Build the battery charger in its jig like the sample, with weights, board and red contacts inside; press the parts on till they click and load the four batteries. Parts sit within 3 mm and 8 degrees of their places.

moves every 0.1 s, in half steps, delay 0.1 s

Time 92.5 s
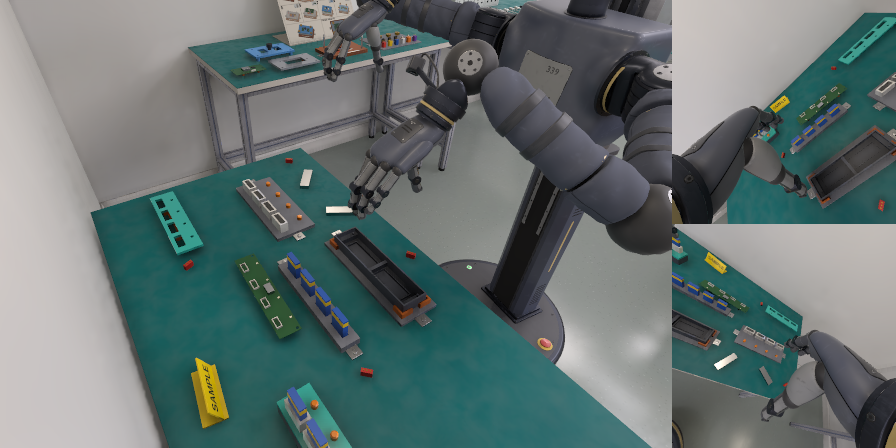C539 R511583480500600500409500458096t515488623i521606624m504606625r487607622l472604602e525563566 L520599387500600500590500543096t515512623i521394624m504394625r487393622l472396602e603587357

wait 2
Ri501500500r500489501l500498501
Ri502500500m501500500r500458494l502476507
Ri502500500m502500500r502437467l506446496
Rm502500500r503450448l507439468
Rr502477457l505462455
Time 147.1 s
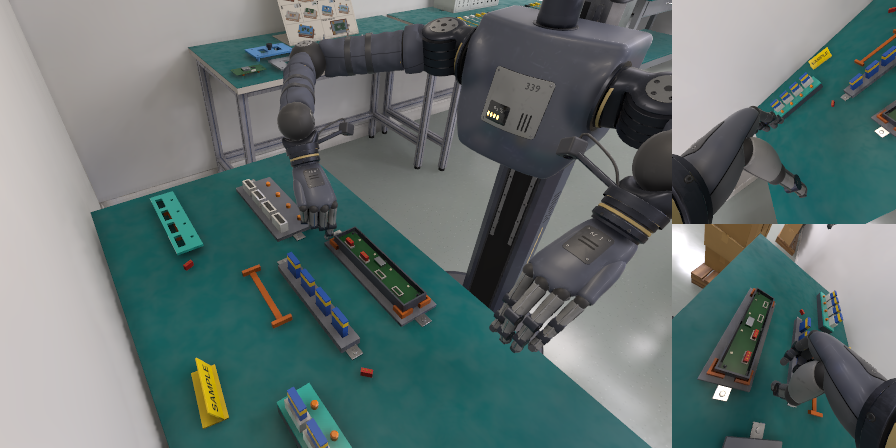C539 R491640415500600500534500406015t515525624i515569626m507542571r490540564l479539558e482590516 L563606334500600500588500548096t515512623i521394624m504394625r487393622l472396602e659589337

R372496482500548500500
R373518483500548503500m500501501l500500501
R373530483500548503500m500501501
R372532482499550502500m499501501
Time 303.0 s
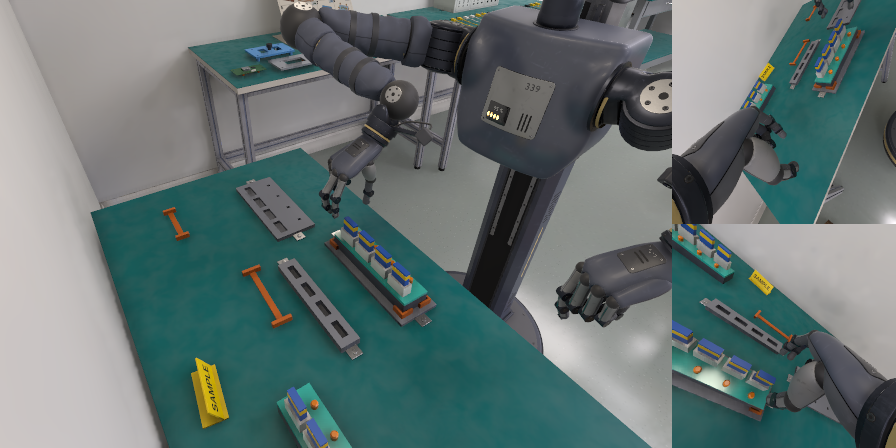C539 R507627419496600496416495446075t515502625i524591626m505591626r490540562l478540556e480564497 L588616342501600500600499498027t515482624i515424625m507457574r490460566l479461559e689573352

R462454562501482498500i500507498l500500501
R462456565501480498500i500503499
R464458559500482500500
R470464548500486500500l501499501
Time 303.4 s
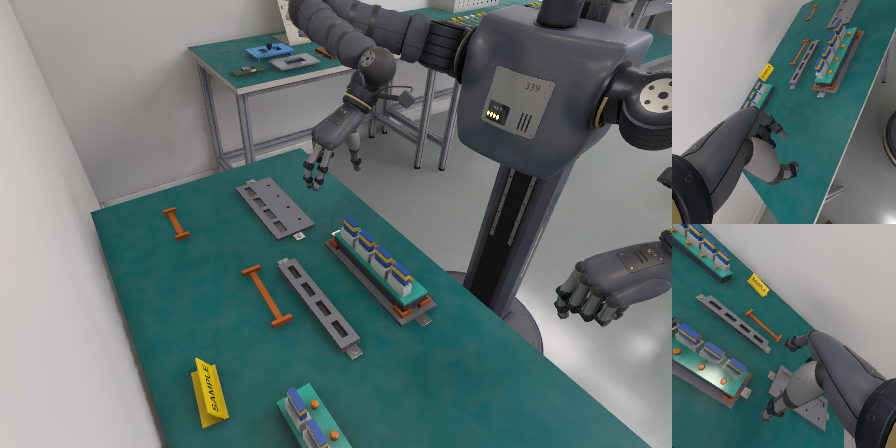C539 R499617432497600497423496436096t515488623i524604625m506606626r490540566l478540558e484561522 L588616342501600500600499498027t515482624i515424625m507457574r490460566l479461559e689572352

R480478533503490500500
R486490520503494500500
R494496508500498500500l500500501
hold
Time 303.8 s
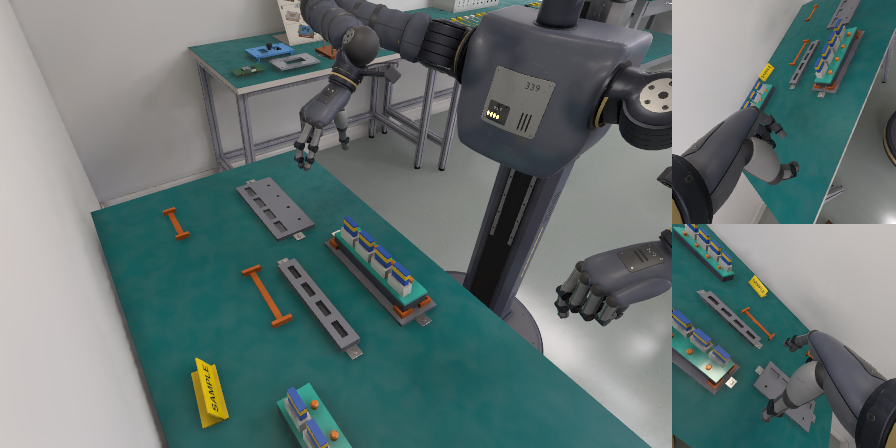C539 R494611440498600497429496430096t515487623i524606624m506606626r490540566l479539559e489564537 L588616342501600500600499498027t515482624i515424625m507457574r490460566l479461559e689572352

R500500500
hold
hold
hold
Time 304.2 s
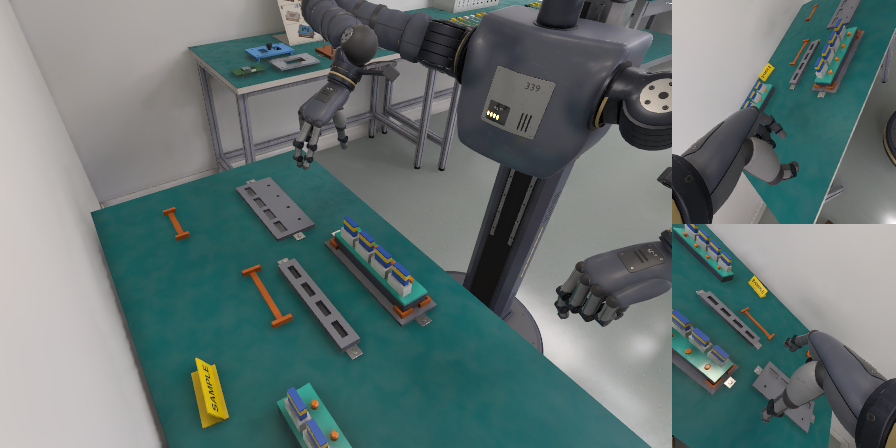C539 R494611440498600497429496430096t515488623i524606624m506606626r490540566l478540560e489564537 L588616342501600500600499498027t515482624i515424625m507457574r490460566l479461559e689572352

hold
hold
hold
hold
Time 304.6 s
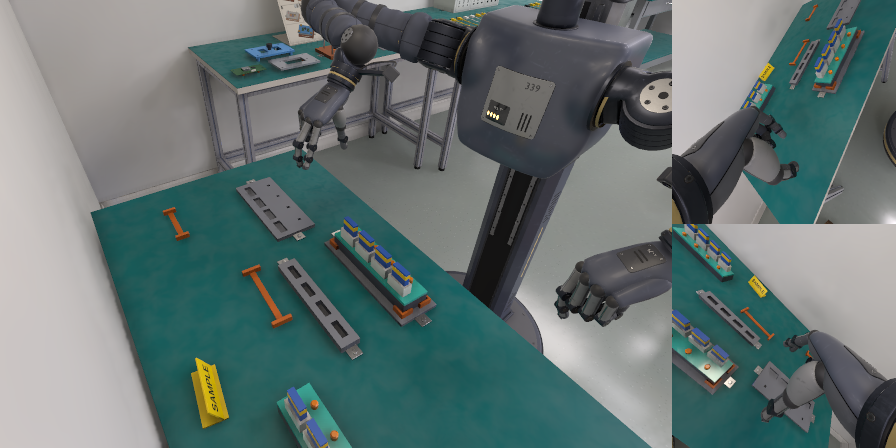C539 R494611440498600497429496430096t515488623i524606624m506606626r490540566l478540560e489564537 L588616342501600500600499498027t515482624i515424625m507457574r490460566l479461559e689572352

done
